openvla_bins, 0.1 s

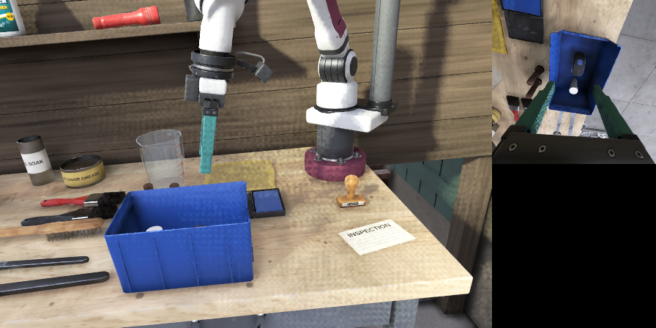R -70 -13 581, -13 91 39, 13 41 -90, 66. Camera 426, -8 -91 -40

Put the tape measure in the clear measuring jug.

128 140 131 128 130 129 198
